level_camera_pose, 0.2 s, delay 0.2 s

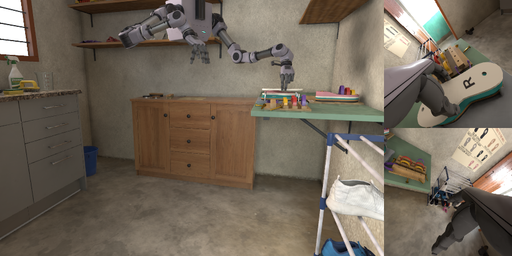R 37 -53 1372, 0 100 0, 68 0 -73, 96, tips 15 -12 123, 26 105 124, 5 106 125, -16 106 122, -40 102 103. L 553 95 1553, 0 100 -1, 24 1 97, 62, tips 15 -6 125, 24 -82 126, 5 -86 125, -12 -42 56, -28 -39 51. Base. Camera 1049, 0 22 98, 100 0 0
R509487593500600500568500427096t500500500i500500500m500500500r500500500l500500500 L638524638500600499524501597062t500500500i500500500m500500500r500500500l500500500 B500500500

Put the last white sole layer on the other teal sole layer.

L638525638499600499524501597048t501482499i499508499m500509499
